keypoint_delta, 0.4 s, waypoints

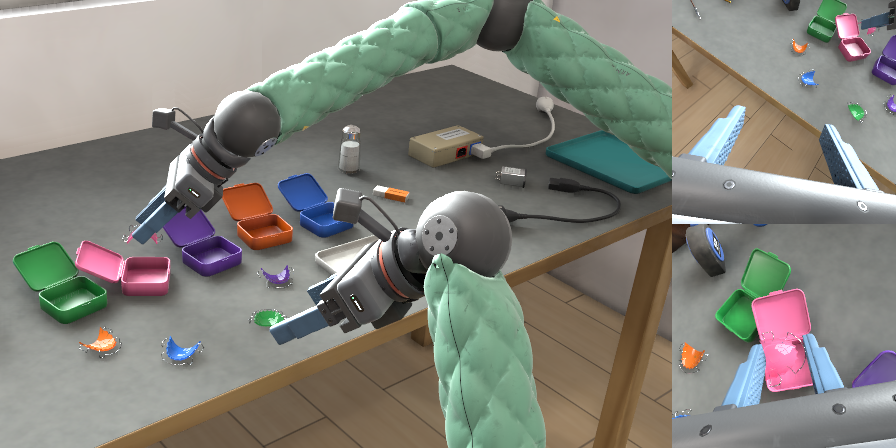R -231 599 1110, -67 74 -6, -9 0 100, 39. L -3 525 800, -70 64 32, 42 0 91, 76. Camera 1472, 3 46 89, 100 -6 0

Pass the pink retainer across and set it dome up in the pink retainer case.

R500533500500499504500500495 L500533500
